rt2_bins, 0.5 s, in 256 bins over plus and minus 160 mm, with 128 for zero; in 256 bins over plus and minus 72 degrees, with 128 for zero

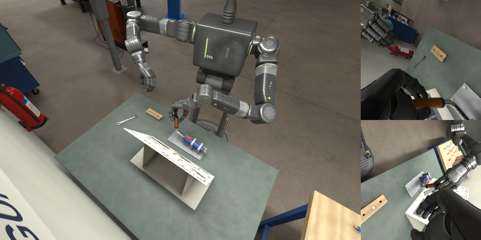R 332 -310 242, 42 -11 -90, 1 99 -12, 29, tips 15 25 124, 21 69 125, 3 68 125, -13 68 121, -27 71 110. L 415 -79 183, 39 -9 -91, 26 97 2, 17, tips 16 -29 125, 23 -59 126, 4 -63 127, -12 -53 122, -27 -55 109. Base. Camera 916 159 878, -57 -25 -79, -42 91 1

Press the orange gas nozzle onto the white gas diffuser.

0 128 128 128 128 128 128 178 128 128 128 128 128 128 128 128 128 128 128 128 128 128 128 128 128 128 128 128 128 153 127 137 128 128 114 127 128 120 127 128 116 128 128 113 128 128 128 128
